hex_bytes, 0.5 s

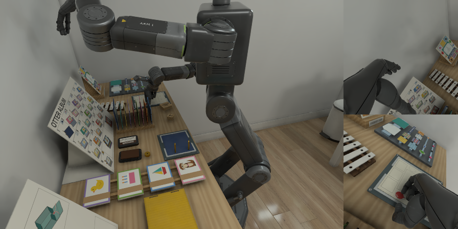R -175 602 1067, -16 97 -19, -30 14 94, 14, tips 18 27 106, 17 69 109, 6 43 74, -10 40 66, -21 39 60. L -393 151 903, 0 100 5, 98 1 -20, 96, tips 15 12 123, 21 -106 124, 4 -106 125, -13 -107 122, -28 -104 102. Base. Camera 1419, -3 54 84, 100 5 0

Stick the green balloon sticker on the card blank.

7C9D296647186CC853DB58008008008047F47F3800800800800800800800800800808800800800800800000800800800800800800800800800800800800800800800800800800
